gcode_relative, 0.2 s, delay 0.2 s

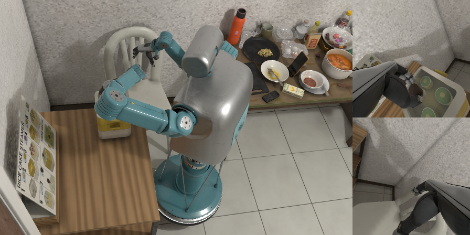R 480 -201 132, 0 0 -100, 100 0 0, 96, tips 15 -12 123, 21 106 124, 4 106 125. L 439 164 237, 0 -1 -100, -91 -42 0, 38, tips 15 -21 125, 24 -73 126, 7 -74 126. Base. Camera -186 1049 1624, 18 -55 -81, -88 -46 12

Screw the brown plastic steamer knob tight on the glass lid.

T2 G91 G1 X0.1 Y0.3 Z0.2 A0.2 B0.2 C-0.2 S35.6
T2 M100 (thumb) 0.1 -2.9 0.0
T2 M100 (index) 0.0 3.5 0.0
T2 M100 (middle) 0.0 3.0 0.0
